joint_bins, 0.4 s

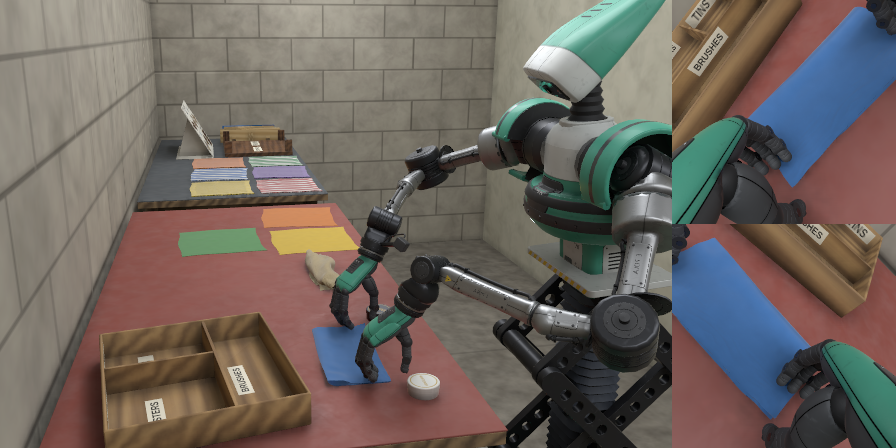R joints 67 47 -85 108 48 -60 55, 468 -96 29, -18 3 -98, 95 26 -17, 42, tips 15 19 124, 21 75 125, 4 76 125, -13 76 122, -28 78 110. L joints 33 42 -46 112 35 -76 35, 458 130 27, -17 1 -98, -95 25 17, 42, tips 15 -19 124, 21 -75 125, 4 -75 125, -12 -76 122, -28 -78 109. Torso joints 278. Base. Camera 741 1238 641, -15 -95 -28, -99 16 0

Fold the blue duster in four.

129 137 129 143 128 128 121 112 128 128 128 128 128 128 128 128 128 128 128 128 128 128 128 119 141 133 150 128 128 134 111 128 128 128 128 128 128 128 128 128 128 128 128 128 128 128 128 128 128 128
